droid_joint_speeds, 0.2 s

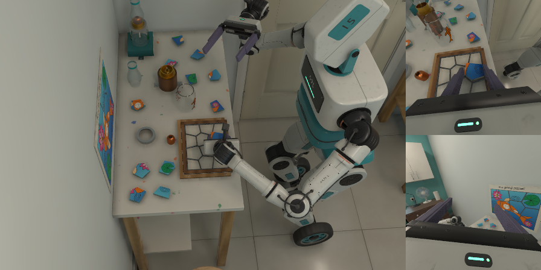R joints 45 29 4 137 -110 80 30, 451 -116 1237, 68 73 -7, 69 -66 -31, 128. L joints 51 27 -55 89 -90 71 -51, 469 -22 848, -8 -71 -70, -99 11 0, 58. Torso joints 321. Base. Camera 737 962 2433, -11 -53 -84, -98 18 2

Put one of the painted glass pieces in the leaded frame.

[0.00, 0.00, 0.00, 0.00, 0.00, 0.00, 0.00, 0.00, -0.05, 0.00, -0.02, -0.04, -0.01, -0.04, -0.06, 0.62, 0.000, 0.000, 0.000, 0.00]
